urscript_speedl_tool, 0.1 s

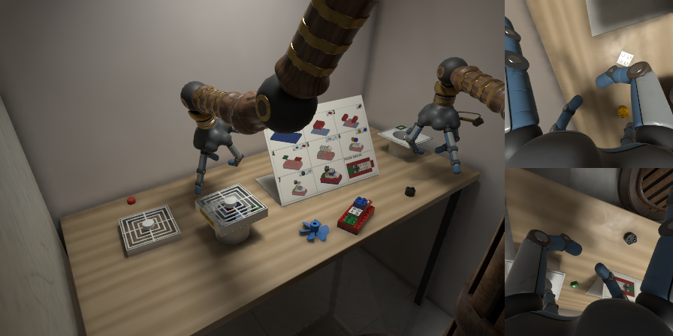R 602 562 1026, 0 100 0, -99 0 -10, 41, tips 0 -30 163, 146 0 158, 0 30 163, -143 0 160. L -107 567 997, 20 93 31, 84 0 -54, 42, tips 0 31 163, 143 0 160, 0 -31 163, -146 0 157. Base. Camera 1432, -1 51 86, 100 2 0

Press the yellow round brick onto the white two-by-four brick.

speedl(in_tool([0.000, 0.000, 0.000, 0.00, 0.00, 0.00]), a=5) # right
rq_move(201) # right
set_thumb([0.000, 0.000, 0.000]) # right
set_index([0.000, 0.000, 0.000]) # right
set_middle([0.000, 0.000, 0.000]) # right
set_ring([0.000, 0.000, 0.000]) # right
speedl(in_tool([-0.004, -0.031, 0.030, 0.00, 0.00, 0.00]), a=5) # left
rq_move(201) # left
set_thumb([0.000, 0.000, 0.000]) # left
set_index([0.000, 0.000, 0.000]) # left
set_middle([0.000, 0.000, 0.000]) # left
set_ring([0.000, 0.000, 0.000]) # left
set_base([0.000, 0.000, 0.00])
